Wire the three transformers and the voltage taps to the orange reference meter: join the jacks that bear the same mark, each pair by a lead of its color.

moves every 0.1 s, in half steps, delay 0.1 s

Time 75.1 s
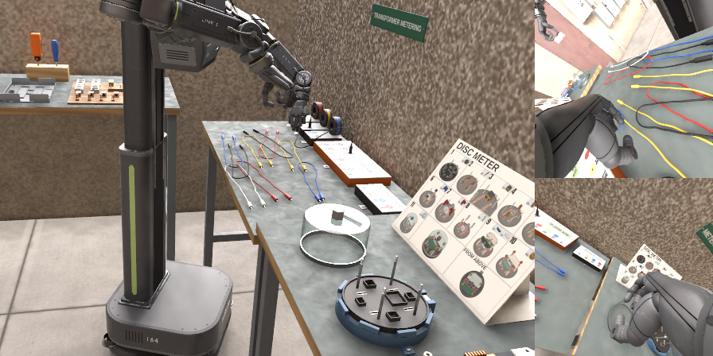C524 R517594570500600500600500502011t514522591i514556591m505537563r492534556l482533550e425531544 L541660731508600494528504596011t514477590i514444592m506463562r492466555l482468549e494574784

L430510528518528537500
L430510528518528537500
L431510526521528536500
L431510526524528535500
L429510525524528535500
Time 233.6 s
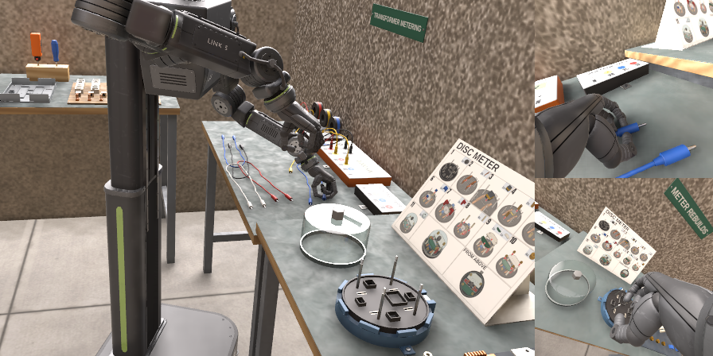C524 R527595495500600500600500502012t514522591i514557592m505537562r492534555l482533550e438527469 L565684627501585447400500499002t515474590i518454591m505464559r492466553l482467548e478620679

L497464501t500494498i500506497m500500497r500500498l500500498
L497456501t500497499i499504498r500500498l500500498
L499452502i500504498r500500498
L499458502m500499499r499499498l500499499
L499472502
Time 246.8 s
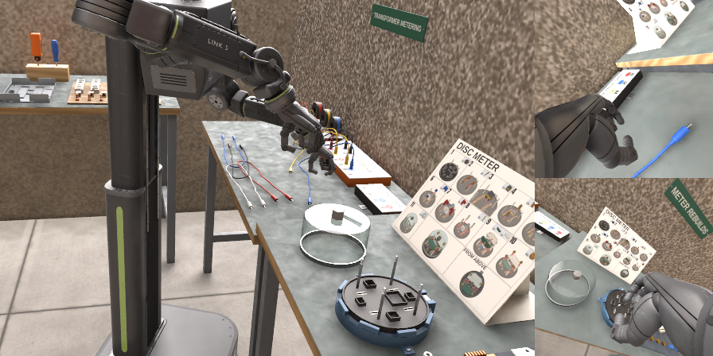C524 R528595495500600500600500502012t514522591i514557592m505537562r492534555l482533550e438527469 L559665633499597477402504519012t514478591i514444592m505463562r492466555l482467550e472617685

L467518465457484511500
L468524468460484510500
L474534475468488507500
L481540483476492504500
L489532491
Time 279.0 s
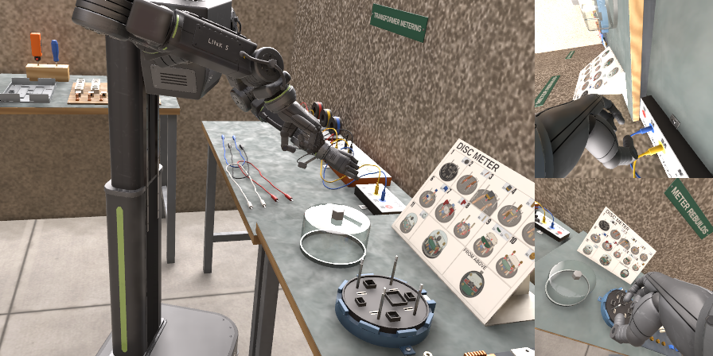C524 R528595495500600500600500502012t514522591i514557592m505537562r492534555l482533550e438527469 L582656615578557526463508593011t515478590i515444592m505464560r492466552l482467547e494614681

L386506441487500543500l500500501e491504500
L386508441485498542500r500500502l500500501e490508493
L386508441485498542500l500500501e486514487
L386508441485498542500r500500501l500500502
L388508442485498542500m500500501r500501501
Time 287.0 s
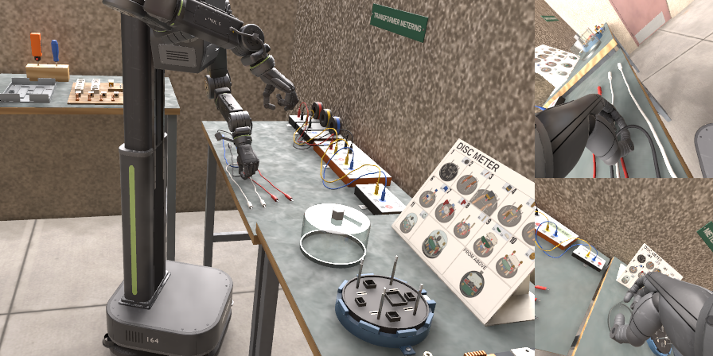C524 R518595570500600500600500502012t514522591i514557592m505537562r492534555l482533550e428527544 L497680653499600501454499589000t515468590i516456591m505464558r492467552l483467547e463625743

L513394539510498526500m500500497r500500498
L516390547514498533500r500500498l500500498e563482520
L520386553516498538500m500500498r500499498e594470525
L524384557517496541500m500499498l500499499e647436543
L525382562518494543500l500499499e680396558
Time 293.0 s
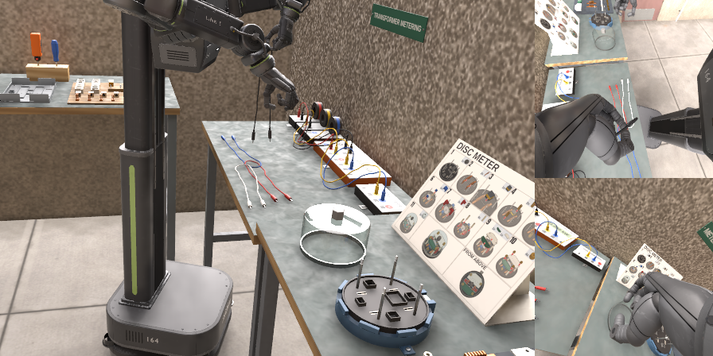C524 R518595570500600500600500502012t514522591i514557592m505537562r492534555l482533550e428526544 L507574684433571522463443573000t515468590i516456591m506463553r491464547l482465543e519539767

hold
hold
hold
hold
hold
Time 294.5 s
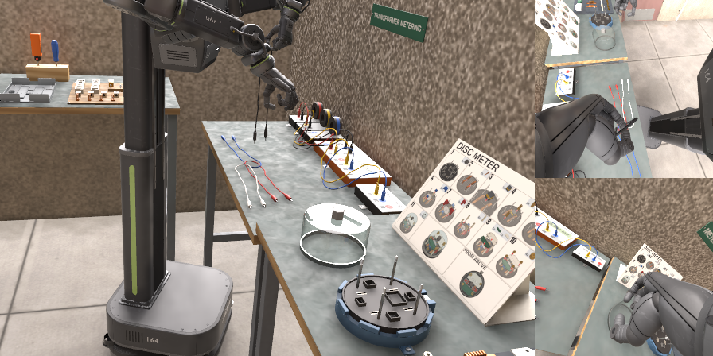C524 R518595570500600500600500502012t514522591i514557592m505537562r492534555l482533550e428526544 L507574684433571522463443573000t515468590i516456591m506463553r491464547l482465543e519539767

hold
hold
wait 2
L509500504493502497500e492496507
L521504507484506493500
L535508509475510488500
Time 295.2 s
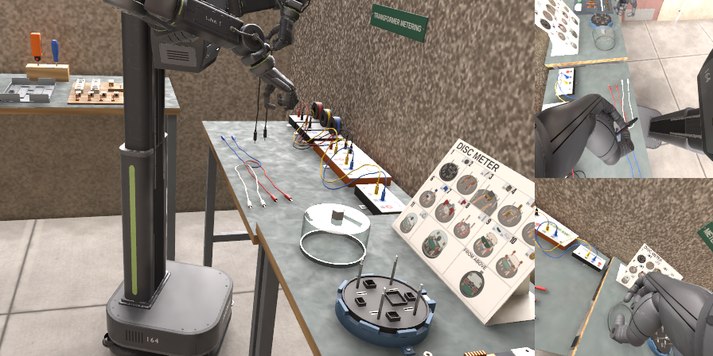C524 R518595570500600500600500502012t514522591i514557592m505537562r492534555l482533550e428526544 L507574684433571521463443574000t515468590i516456591m506463553r491464547l482465543e519539767

L544512514466512482500
L550516516462514483500
L553520518459514484500
L554526520459514484500
L554534522459514484500
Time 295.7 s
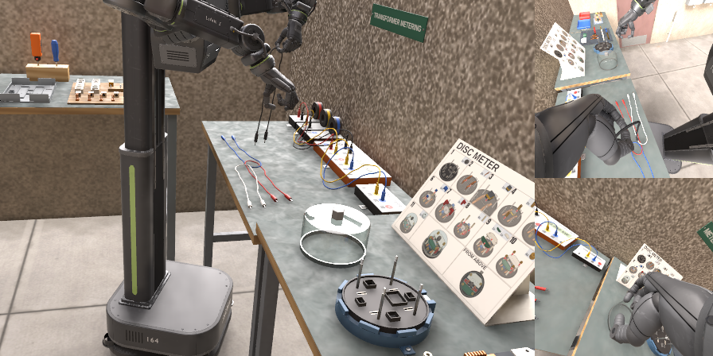C524 R518595571500600500600500502012t514522591i514557592m505537562r492534555l482533550e428527544 L517577686442581508465467588000t515468590i516456591m506463553r491464547l482465543e513545774

L550550530461514484500
L543568535463514485500
L529584542472510489500
L512594545482506492500
L496596551493502492500
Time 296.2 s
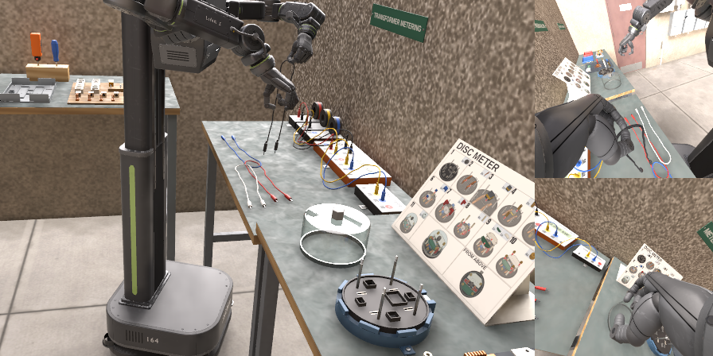C524 R518595571500600500600500502012t514522591i514557592m505537562r492534555l482533550e428527544 L528589691451586490473496596000t515468590i516456591m506463553r491464547l482465543e505555781

L485594557500502491500
L478590567504500486500
L476588577505500485500
L474584587507500479500
L470580594508500477500
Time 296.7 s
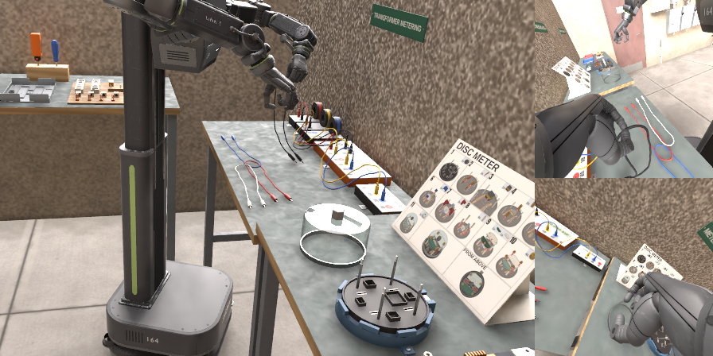C524 R518595571500600500600500502012t514522591i514557592m505537562r492534555l482533550e428526544 L527610704457590488474500596000t515468590i516456591m506463553r491464547l482465543e494559788

L469576598507500475500
L469576602508502473500
L469578602508502473500
L470580600509500476500
L471584597507500479500
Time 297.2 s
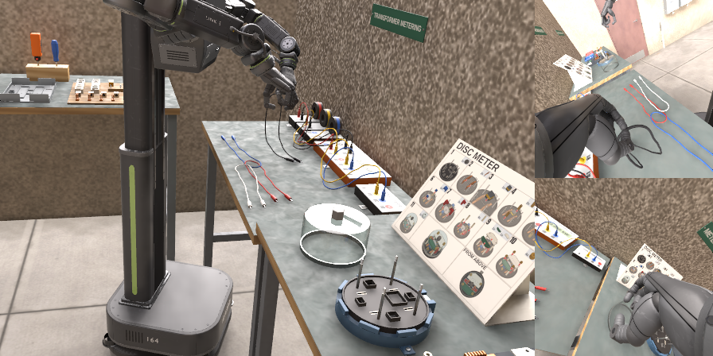C524 R518595571500600500600500502012t514522591i514557592m505537562r492534555l482533550e428527544 L521627725475596493474501597000t515468590i516456591m506463553r491464547l482465543e477555794

L472588595506500481500
L473592593506500483500
L473594593506500483500
L472596591507500485500
L474596587506500487500
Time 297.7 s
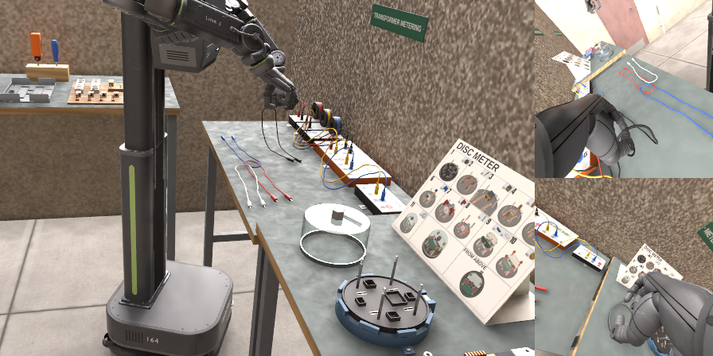C524 R518595571500600500600500502012t514522591i514557592m505537562r492534555l482533550e428527544 L516647746488599496474501596000t515468590i516456591m506463553r491464547l482465543e470553796

L476598586505502489500
L476596581505502489500
L482574564
L487550543502500495500
L493532525502500496500
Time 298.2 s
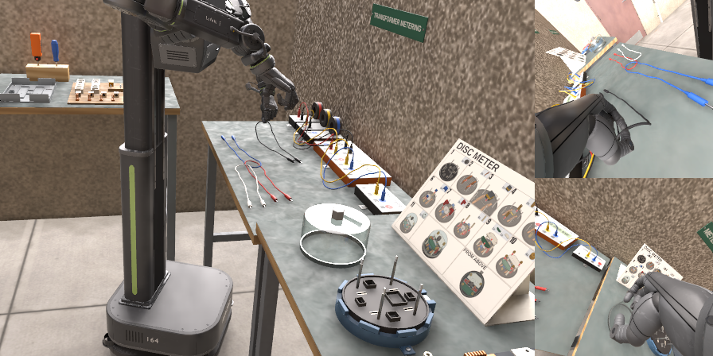C524 R518595571500600500600500502012t514522591i514557592m505537562r492534555l482533550e428527544 L512667764496600499474500597000t515468590i516456591m506463553r491464547l482465543e475559795

L494526517e502520495
L493524516e495522498
L492524518501500498500e487526499
L493524521502500496500e487526499
L492526523e486526498
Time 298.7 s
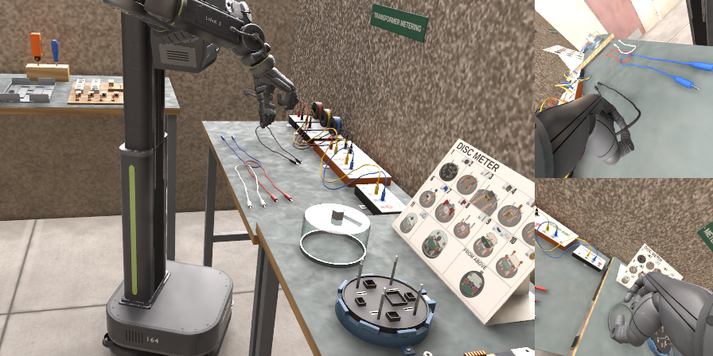C524 R518595571500600500600500502012t514522591i514557592m505537562r492534555l482533550e428527544 L511674769498600499474500597000t515468590i516456591m506463553r491464547l482465543e476564794

L490534526e489534495
L488540532502500496500e488540492
L491532524
L493516515
hold
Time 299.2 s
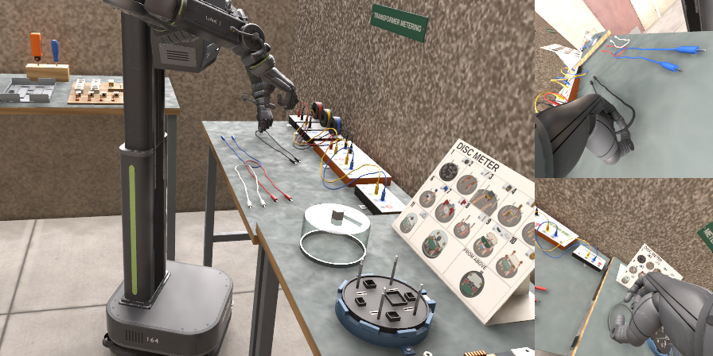C524 R518595571500600500600500502012t514522591i514557592m505537562r492534555l482533550e428527544 L509681774500600500474500597000t515468590i516456591m506463553r491464547l482465543e474571793

hold
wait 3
L499500497
hold
hold
hold
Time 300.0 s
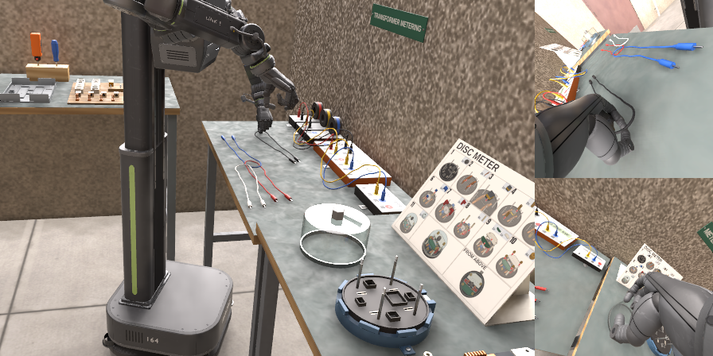C524 R518595571500600500600500502012t514522591i514557592m505537562r492534555l482533550e428527544 L509682775500600500474500597000t515468590i516456591m506463553r491464547l482465543e473572792

Li502509496
Lt501499505i499500505m500500502r500500501l500500501
Lt500522515i496476515m500501505r500502505l501501504
Lt501536513i496458512m500502507l501502505
Lt500536507m500501507r500501507l500501505
Lt498535499i500462499
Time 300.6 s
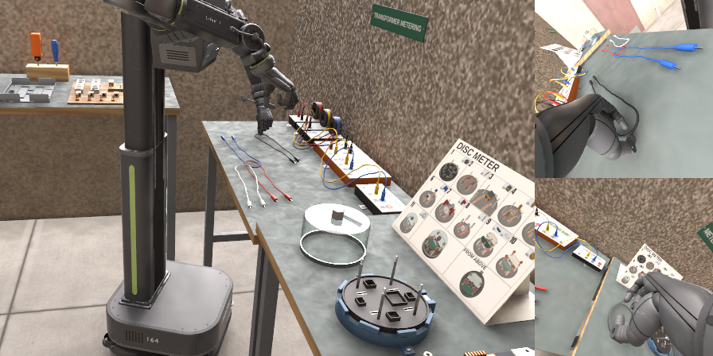C524 R518595571500600500600500502012t514522591i514557592m505537562r492534555l482533550e428527544 L509680775500600500474500597012t515480603i513446603m506464557r492466551l482467546e473571793

L498514499i502465492m500499503r500500503l500500502
Lt498505498i503477491
Lt499500500i502489495
Lt498498500i499504502l500500501
Lt498498501i499511506
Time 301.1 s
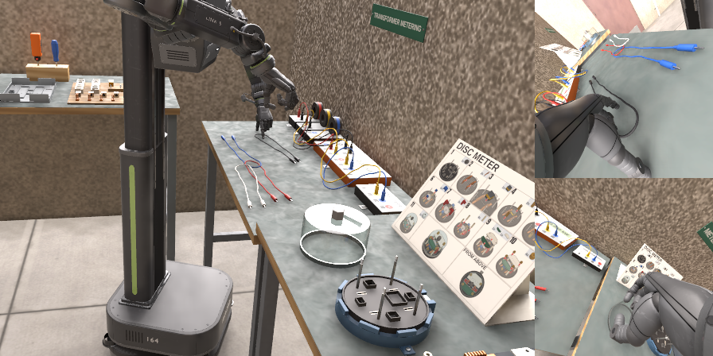C524 R518595571500600500600500502012t514522591i514557592m505537562r492534555l482533550e428527544 L509681775500600501474499597068t514512602i514400598m506463562r492466555l482467549e473571793

Lt498497501i499511505
Li499507503
Lt499496501i500506502
Li500506502
Lt499492502i500509503
Lt500487504i500514504m500500497r500500498l501500498
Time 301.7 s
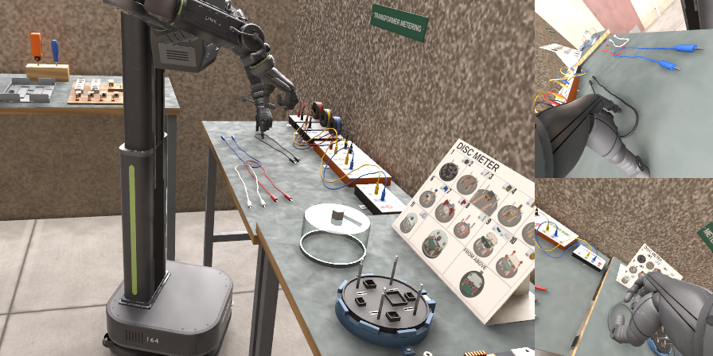C524 R518595570500600500600500502012t514522591i514557592m505537562r492534555l482533550e428527544 L509681775500600500474500597062t513511603i513410603m506463562r492466555l482467550e473571793

L499496502i500512503
L499490502t500492502i500508502r500500497
L499482502t500498501i500502501m500500497l500500498
L497472501t500502500i500497500r500500498
L498462499t500506499i500494499m500500503r500500502l500500502
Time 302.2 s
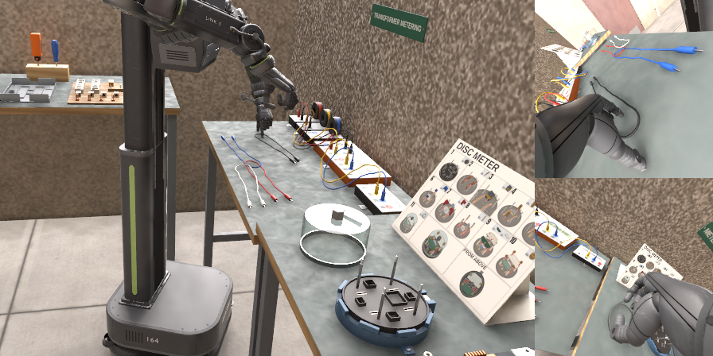C524 R518595571500600500600500502012t514522591i514557592m505537562r492534555l482533550e428527544 L509679775500600500474500597048t513502606i513419606m506463559r492466553l482467548e473570793

L497456501t500507498i500494498r500500502l500501502
L497456501500498500500l500500501
L498462499498500499500r500500502l500500501e488470508
L499472482494502499500e468494507
L500472487496502500500e438512507
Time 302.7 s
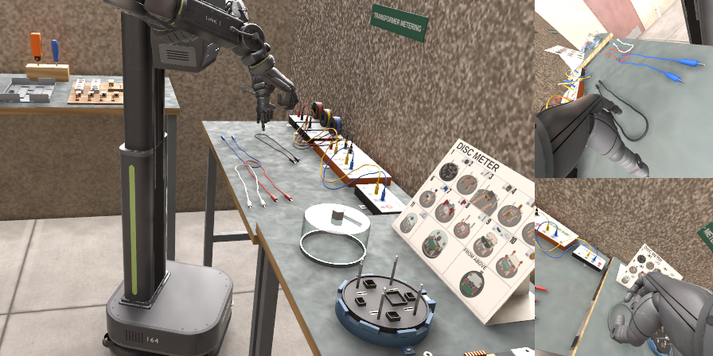C524 R518595571500600500600500502012t514522591i514557592m505537562r492534555l482533550e428527544 L509671775500600501474499597059t512509604i513412604m506463562r492466554l482467549e473561795

L498458499e391534503
L500436515503498499500e366536496
L496426518505498498500e373536488
L496428514e404528485
L499444506503498499500e438520487
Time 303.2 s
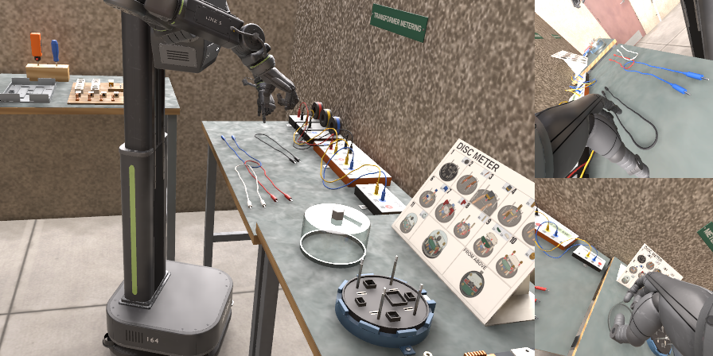C524 R518595571500600500600500502012t514522591i514557592m505537562r492534555l482533550e428526544 L509661774500600499475501597060t513510603i513412604m506463562r492466556l482467550e453567795

L501466503e467512491
hold
hold
hold
hold
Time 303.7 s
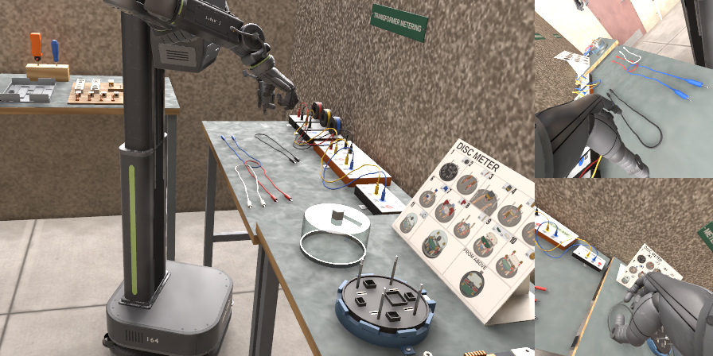C524 R518595571500600500600500502012t514522591i514557592m505537562r492534555l482533550e428526544 L509654775500600500474500597060t513510603i513412604m506463562r492466556l482467550e444569793

hold
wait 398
L505500489499492502500t500495501i500505501e497512497
L513500477499482506500t500491499i500511496e494522493
L519502463496470509500t500488495i500516489e493530490
L525502454495464511500t500487488i500513487e495528491
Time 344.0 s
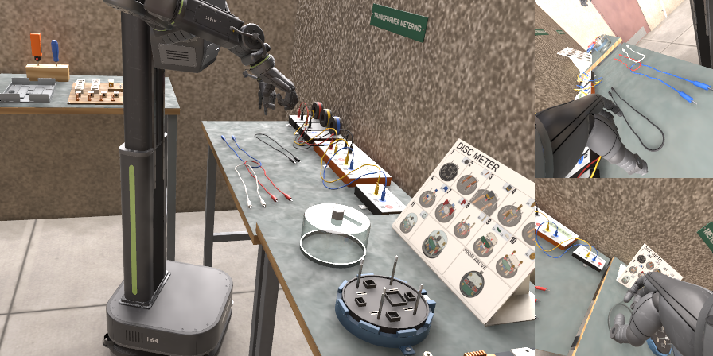C524 R518595571500600500600500502012t514522591i514557592m505537562r492534555l482533550e428526544 L510654773498600500468500595048t513503604i513421603m506463562r492466556l482467550e444571793

L528506449494458513500t500489488i501510491e498530490
L531506446492456512500t500489491i501510496e499534488
L531508446492456512500t501489496i501510499e500538487
L531510446491456509500t501491499i500505500e500540485
L531512446490456508500t501496499i501505500e505532489
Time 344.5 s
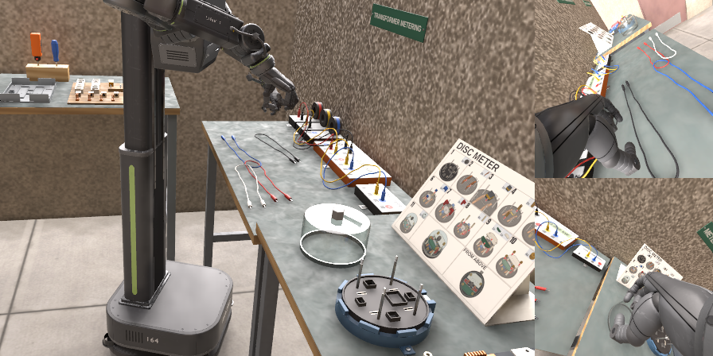C524 R518595571500600500600500502012t514522591i514557592m505537562r492534555l482533550e428526544 L516656761489599493441499580021t513485591i514439591m506463562r492466556l482467550e444578791

L530512448490456508500t501494500i501504500e510524492
L530512448490456508500t499502499i500503499r500500499e515516496
L530514448490456508500t500503500i500502500r500499500e519514498
L530514448488454508500t500498500r500499500
L529514447486454507500t501497500r500500501
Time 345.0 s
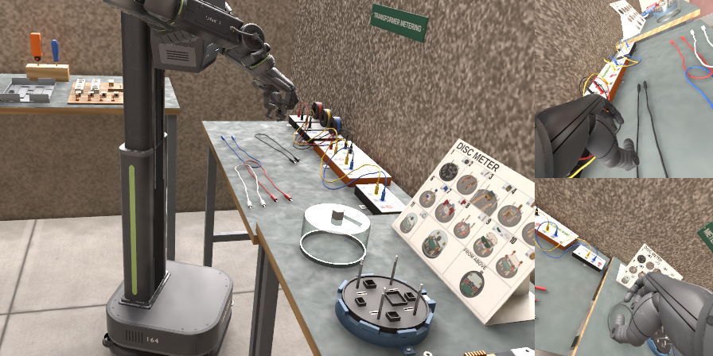C524 R518595571500600500600500502012t514522591i514557592m505537562r492534555l482533550e428526544 L523659750487597482418499557017t514483590i514444591m506463562r492466555l482467550e446583789

L529514447487456505500t500496500
L529514447485456504500t500499499i500502499r500501500
L527514446485456504500t500495499i501506498m500500498r500500498l500500498
L527514446486454502500t500499500i500501500m500500501r500500499l501500500
L526516448486454502500i499498501l500500501
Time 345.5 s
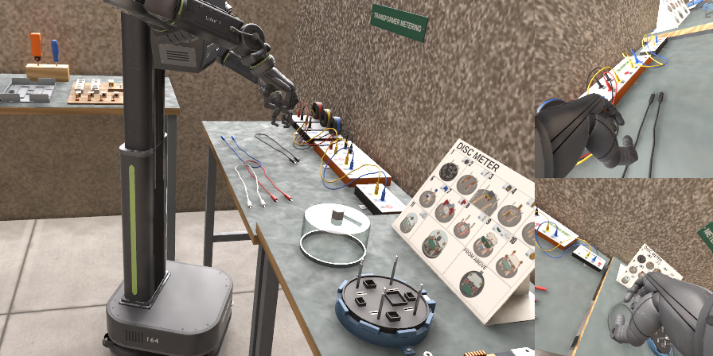C524 R518595571500600500600500502012t514522591i514557592m505537562r492534555l482533550e428527544 L530662738491594468404500527009t514477590i515447590m506463561r492466555l482467549e447592784

L528516449487456500500r500500501
L528516449485456500500
L529514447485456500500i500499500
L527514446486456498500
L527516446486456498500
